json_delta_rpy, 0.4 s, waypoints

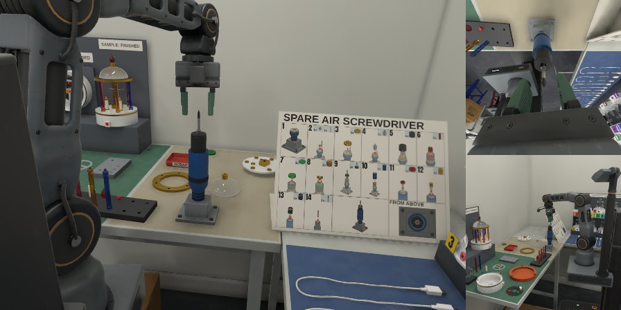R 368 -200 281, -17 -1 -99, 5 -100 0, 46. Base. Camera -341 -247 447, 93 -5 -36, -4 -100 5

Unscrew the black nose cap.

{"arm": {"position": {"x": 1.6, "y": -1.8, "z": -42.5}, "rotation": {"roll": 0.9, "pitch": -9.5, "yaw": -23.1}}}
